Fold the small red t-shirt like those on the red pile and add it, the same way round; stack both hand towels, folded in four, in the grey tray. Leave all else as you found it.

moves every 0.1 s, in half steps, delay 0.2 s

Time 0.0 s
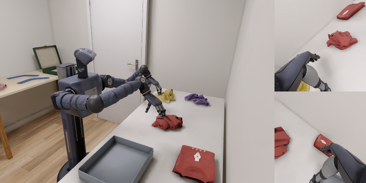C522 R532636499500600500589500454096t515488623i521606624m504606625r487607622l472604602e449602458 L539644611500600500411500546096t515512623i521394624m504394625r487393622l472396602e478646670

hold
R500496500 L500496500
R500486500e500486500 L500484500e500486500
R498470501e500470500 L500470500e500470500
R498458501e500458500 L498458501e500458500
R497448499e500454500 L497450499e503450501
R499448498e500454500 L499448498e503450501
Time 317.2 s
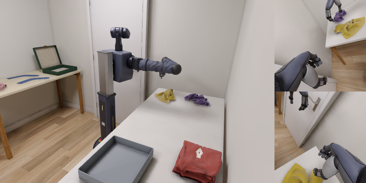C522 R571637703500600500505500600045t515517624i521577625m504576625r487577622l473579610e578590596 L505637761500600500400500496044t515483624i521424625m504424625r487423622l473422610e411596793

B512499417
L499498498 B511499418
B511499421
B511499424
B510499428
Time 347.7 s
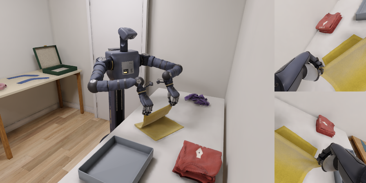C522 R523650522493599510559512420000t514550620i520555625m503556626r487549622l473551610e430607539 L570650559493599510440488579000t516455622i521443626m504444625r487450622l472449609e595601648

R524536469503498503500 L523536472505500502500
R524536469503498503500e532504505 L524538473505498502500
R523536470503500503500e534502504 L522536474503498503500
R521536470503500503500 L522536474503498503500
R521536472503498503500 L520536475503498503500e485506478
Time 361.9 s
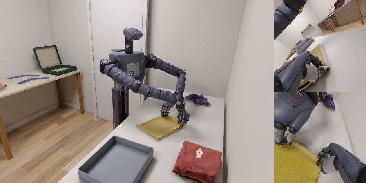C522 R585678543483598486577522560001t517544622i522560625m504560625r488554621l473556610e502610550 L560678576481597484576525560000t516456621i521440626m504441625r487445622l472444609e610616668

R492476495503500497500 L491476493505500496500r500502499
R494484496 L494484496
R497494497
hold
hold
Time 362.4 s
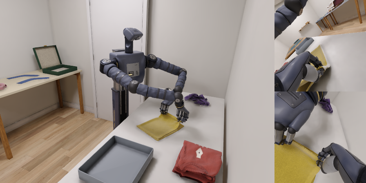C522 R584673542485598488577519561001t517544622i522560625m504560626r488553621l473556610e498609546 L558673575484598487577521561000t516456621i520440626m504442625r487446622l473445609e611614666

hold
hold
R499502498 L499500496
R499502498
hold
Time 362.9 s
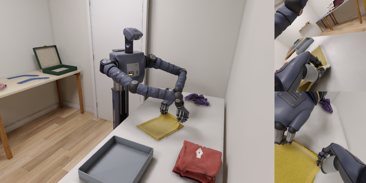C522 R584673542485598488577519561001t517544622i522560625m504560626r488553621l473556610e498609546 L558673574483598487577521561000t516456621i520440626m504442625r487446622l473445609e611614666

hold
hold
R504510505502502499500 L497494499
R510520509502504499500 L496490500
R513524512501506497500 L495488498
R513522512 L497488497
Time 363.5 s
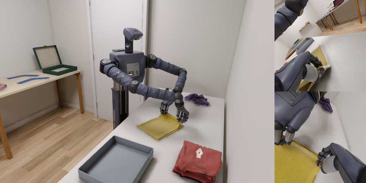C522 R584675543485598489578519560001t517544622i522560625m504560626r488553621l473556610e499610547 L558672574483598487577521560000t516456621i520440626m504442625r487446622l473445609e611614665

R509518507501504497500i498484494 L497492499i500518493
R508514505500506500500
R506514504500506500500 Lt502479490
R506514504500504500500 Lt502479490i499518493l500501500
R506508504499504498500t501513494i500490496m500495497r500504501l499504500
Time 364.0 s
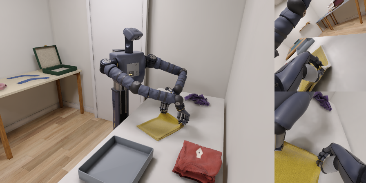C522 R587680545485598490581518556001t517544622i521560625m504560626r488553621l473556610e501612551 L558671573484598487577521561000t517456621i521440626m504442626r487447622l473445609e612613665

R506500504t499495500i500501499m500503499r500511501l500506500 Li498519493m500510496r500502500
R505498502500502500500t498482502i500509500m500509499r500510499l499513500 Lt502478489
R506498504500502500500t498480503i500510501m500509500r500512499l500511500 Lm501510495
R505498509500502500500t498482503i500509501l500509499 Li501519492m501510495r500501500l500501500
R505498507500504500500t499493501i500503500 Lt503477489
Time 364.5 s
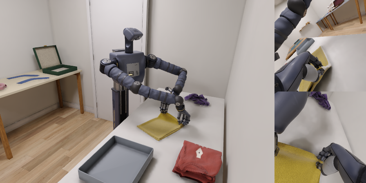C522 R589681546486599491582517554022t516530623i521567625m504567625r488565621l472567610e503612553 L557671574483598487577521560000t515456622i519441626m503442626r487448622l473446609e612613665

R505498507t500499500
R503498507498502501500t500500499i500502500m500502500r500503500l500503500
R499498509497500503500t500498500i500504500m500504500r500504500l500505500e499490496 Lm501510495r500501500
R493496509498500505500i500503500e497490493
R488498509496500506500
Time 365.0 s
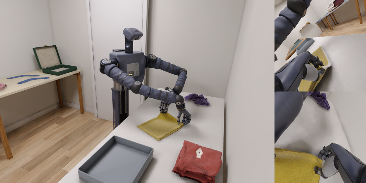C522 R589681549484598490583519552034t515522624i521572625m504571625r488572621l472574609e503612553 L557671574483598487577521561000t518456622i523441626m503442626r487449622l473447609e612613665

R487498510496500506500
R487498510496500506500
R489498511496500506500
R492502507496500506500
R493506503498500505500
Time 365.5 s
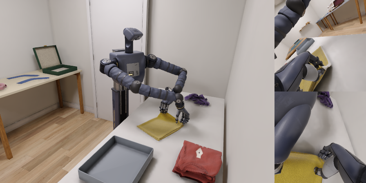C522 R586680551479597486582525552038t515521625i521573625m504574625r488574621l472576609e501611550 L557671574483598487577521561000t518456622i524441626m503442626r487450622l473447609e612613665

R494510500498500505500
R494510500
R496506501499500503500
hold
hold
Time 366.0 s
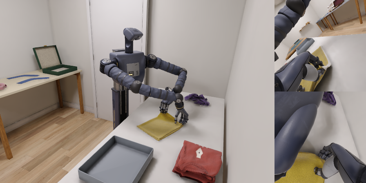C522 R584682551475596484581529551038t515521625i521573625m504573625r488574621l472576609e502611551 L557671574483598487577521561000t518456622i524441626m503442626r487450622l473447609e612613665

hold
R495500498498500501500t501504500i500499500m500499500r500494500l500494500
R492500497499500503500t501508499i500497500m500498500
R490500495498500505500t501512497i500494499m500497499
R492500495t500503500i500497500m500496500r500498500l501497500
R494500496499500503500i500496500m500496500
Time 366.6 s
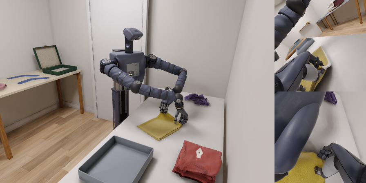C522 R583682551474595484580531551031t515526624i521571625m504572625r488568621l472571609e502611551 L557671574483598487577521561000t518456622i524441626m503442626r487450622l473447609e612613665

R495502498499500503500m500496501
R495502498t500508498i500495499m500498499r500497500l500497500
R495502498498500501500t502521493i500490497m500495498r500496500l500496500
R495502498499500503500t503530488i500485495m501493497r500496500
R497500497499500503500t503522491
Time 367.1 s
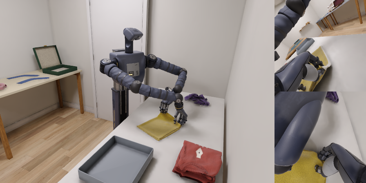C522 R582682550472594482580533550019t515532623i521565625m504567625r488566621l473567609e501611550 L557671574483598487577521561000t518456622i524441626m503442626r487450622l473447609e612613665

R499500498499500503500m500495499r500498500l500498500
R499502498t502515494i499489497m500496500r500497500l500498500
R499502498498500501500t502516493m500495499l500497500
R499502498498500501500i499487496r500497500l500497500
R500502500499500503500t502517492i499486495m500494498r500497500l500497500
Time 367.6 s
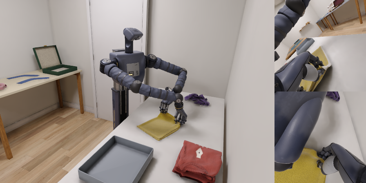C522 R581683549470594481579535550002t516544620i521561624m504561624r488561621l473563609e502610551 L557671574483598487577521561000t518456622i524441626m503442626r487450622l473447609e612613665

R500502500
hold
R499502498498500501500i499486495
Ri499485495r500499500
Rt502518491l500499500
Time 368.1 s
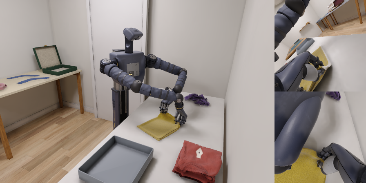C522 R581683549469593481579537550002t516544620i521561624m504560624r488559622l472560609e503610552 L557671574483598487577521561000t518456622i524441626m503442626r487450622l473447609e612613665

hold
Rm500494498r500499500
hold
Rt503519491i500485495
R500500500r500499500
R497488497503500497500l500499500 L497498499502500499500
R494474496505498492500t502520491i499484494m501494498r500498500 L497496497501500497500
R493466492506498489500 L494494496501500497500
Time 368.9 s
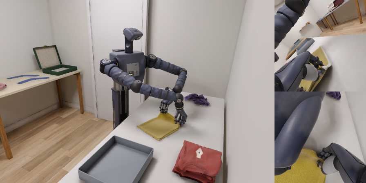C522 R581682549469593480579537550002t516544621i521560625m504560624r487558622l472559609e502610551 L557671574483598487577521561000t518456622i524441626m503442626r487450622l473447609e612613665

R492464490507498491500l500499500 L494492496501500497500
R489464489508496488500t503520490i500483494m500493497e468486463 L494490496501500497500
R487462488508496488500 L493490494503500497500
R482462486510496487500r500499500 L491490493503500497500
R482462486510496487500 L488490492503500497500
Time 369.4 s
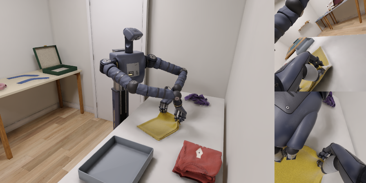C522 R579674547479597485580526554001t516544621i521561625m504560624r487556622l472557609e493607540 L556669573486598488577518561000t518456622i524441626m503443626r487450622l473447609e612612663

R487476490505498492500l500499500 L492492495
hold
hold
hold
hold
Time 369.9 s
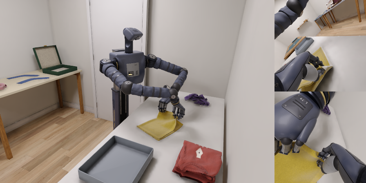C522 R577668545486599490581517556001t516544621i521561625m504559624r487556622l472557609e487607536 L554667571488599490578516561000t518456622i524441626m503443626r487450622l473447609e612612660

Rt502521490
hold
R500506504500498500500r500499499
R500518511499498503500i499482493m501492497
R499528515497498503500r500499500
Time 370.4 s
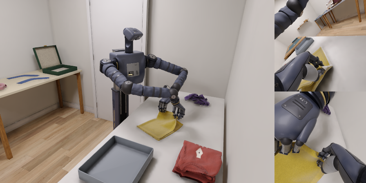C522 R577668545486598490581517556001t516545621i521561625m504559624r487556622l472556609e487607536 L555667571488599490577516561000t518456622i524441626m503443626r487450622l473447609e612612660

R499530515497498503500
R499528513497498503500r500499500
R500522511497498503500
R502520510497500503500
R503518507498500505500
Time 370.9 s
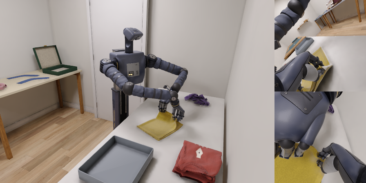C522 R577675548483598487579521558001t517544621i521561626m504559625r487555622l472556609e490610539 L555667571488599490577516561000t518456622i524441626m503443626r487450622l473447609e612612660

R505512507t502518491i499484494m500494497r500501500l500501501
R505502507500500500500t500504498i499493497m500499499r500506500l500506501
R505496507t499488502i500503499m500506500r500511500l500509500
R507492506501500497500t498482503i500506500m500508501r500511500
R508490505503500497500t499481503i500507501m500508501r500508500l501507500
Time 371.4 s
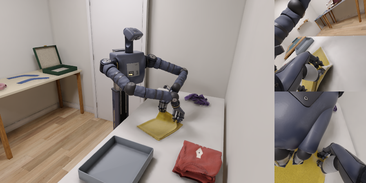C522 R578678550481597486579523557002t516543621i521561625m504560625r487558622l472560610e492611541 L555667571488599490577516561000t518456622i524441626m503443626r487450622l473447609e612612660

R507490506t499490502m500504501l500505500
R507492506501500497500t500493500i500506500m500505500r500506500l500508500
R507494506499500498500t500488500i500513500m500512500r500513500l500513500
R507496508498500501500r500511500
R509496507499500503500r500508500l500508500
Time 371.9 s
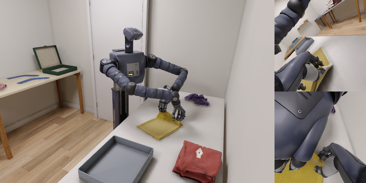C522 R580675552483598488579521558032t515523625i521570626m504570626r487571622l472572609e493610541 L555667571488599490577516561000t518456622i524441626m503443626r487450622l473447609e612612660

R509494507499500503500
R507494508
R507494508498500501500
R507496508499500503500
R507502506496500506500
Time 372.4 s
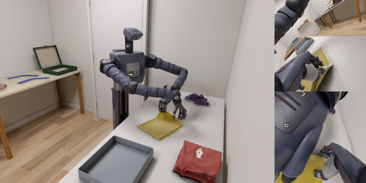C522 R582674554481597486579523557052t515513625i521580626m504580626r487581622l472582610e496609544 L555667571488599490577516561000t518456622i524441626m503443626r487450622l473447609e612612660

R506510504493500509500
R505516502491500510500
R503520503492500512500
R503520503492500512500
R503520503490500513500
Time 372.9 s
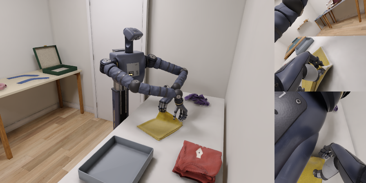C522 R583676555475595482577531556052t515513625i521580626m504580626r487581622l472582610e502609550 L555667571488599490577516561000t518456622i524441626m503443626r487450622l473447609e612612660

R503514501491500510500
R501506502
hold
hold
R494502496t500501500i500499500m500499500r500499500 L498500501494500496500
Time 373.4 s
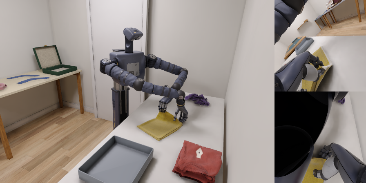C522 R584680555467591476574541554052t515513625i521580626m504580626r487581622l472582610e507608556 L555667572488599490577516561000t518456622i524441626m503443626r487450622l473447609e612612660

R491502493 L499500503487500490500
R490504491 L497500503487500488500
R488504492r500497500l500497500 L496500501487500488500
R486502492t501506499i500497499m500498499r500493500l500493500e493494481 L498500501491502493500
R485500489499500503500t500502500i500498500m500498500r500498500l500499500e489492483
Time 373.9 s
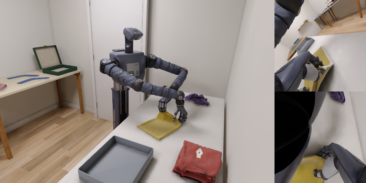C522 R582680554467591476574541554050t515514625i521580626m504579626r487580622l472582610e504609554 L555667572494598482579515560000t518456622i524441626m503443626r487450622l473447609e612611663

R484500487t500507499i500496499m500497499r500496500l500496500 L500498500e502494499
R485500489t501512498i500493499m500496499r500496500l500496500 Le502494499
R487500490499500503500t500502500i500497500m500497500r500496500l500499500
R491500493t500500501i500497501m500496501l500498500
R494500496499500503500t500501500m500500501r500498500l500497500
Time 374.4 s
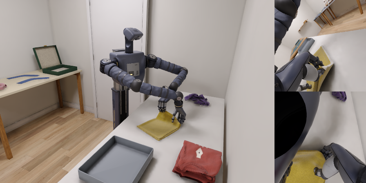C522 R578681551466591475573542553035t516525623i521573624m504575624r487573622l472575610e502608549 L555667571496598479579515559000t518456622i524441626m503443626r487450622l473447609e612611663

R494502496t501516497i500492499m500497499r500497500l500495500
Rt500504499i500497499m500498499r500496500l500496500
Rt499495501i500501500m500498500r500501500l500501500
Rt499497502i500498501m500497501r500496500l500496500
Ri500497501m500491501r500494500l500494500
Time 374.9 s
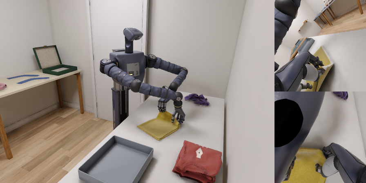C522 R576681550465590475573543553024t516530623i521568625m504572625r487569622l472571610e501608549 L555667571496598480579515559000t518456622i524441626m503443626r487450622l473447609e612611663

R503500501i500495500m500495500r500494500
Rt500504500i500495500m500494500
Rt501511497i500493498m500498498r500496500l501496499
Rt502522493i500488497m500495498r500496500l501496499
Rt503525490i500487495m500493497r500495500l500496500
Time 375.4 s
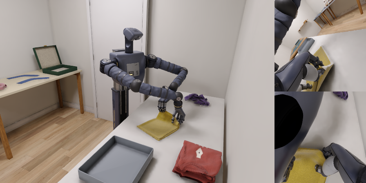C522 R577681550465590475573543553016t515532624i521562625m504563625r487563622l472564609e502608549 L555667571496598480579515559000t518456622i524441626m503443626r487450622l473447609e612611663

R500498500t502515494i500492497m500495499
Rt501510496i499494498l500498500
Rt500506498i499496499m500498500r500499500
R501498502t501508498i499495499m500497500r500498500l500498500
Rt502518492i500489496m500494498l500498500
R503500501t503522490i500486495m500493497
